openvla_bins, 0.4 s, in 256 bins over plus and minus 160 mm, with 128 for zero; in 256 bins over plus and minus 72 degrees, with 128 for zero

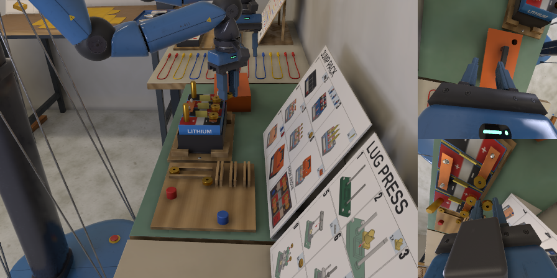R 52 -125 1048, 4 86 51, 82 -32 47, 25. L 127 -286 1279, 3 99 11, -100 2 4, 40. Base. Camera 570, -4 -86 -51

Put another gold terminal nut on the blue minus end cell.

111 92 170 126 83 102 35 128 128 128 128 128 128 110 128 128 128
